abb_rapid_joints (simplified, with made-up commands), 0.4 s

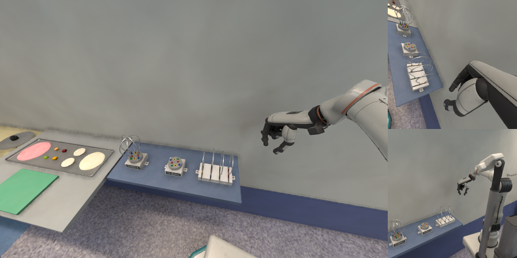R joints 10 -11 108 12 78 -92, 507 46 285, 0 -2 -100, 64 76 -1, 15, tips 21 37 177, 22 86 178, 9 61 105, -14 57 94, -30 55 85. Torso joints 474. Base. Camera 19 190 691, 71 31 -63, 40 -92 0
MoveAbsJ [10.1,-11.2,108.1,11.6,78.5,-91.6], v10, fine, tool0;
g_MoveTo 15.3;
Set_thumb [21.4,37.1,176.7];
Set_index [22.3,86.1,178.2];
Set_middle [8.8,61.3,105.5];
Set_ring [-14.0,56.9,93.9];
Set_little [-30.2,55.3,84.7];
Set_torso [473.8];
Set_base [0.0,0.0,0.0];

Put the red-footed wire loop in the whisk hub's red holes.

MoveAbsJ [5.4,-6.1,106.3,12.7,84.6,-106.1], v150, fine, tool0;
g_MoveTo 0.0;
Set_thumb [22.3,55.0,173.8];
Set_index [24.2,70.3,174.4];
Set_middle [8.8,62.3,102.5];
Set_ring [-14.0,57.9,91.8];
Set_little [-30.2,55.3,82.7];
Set_base [-0.2,-0.2,0.0];
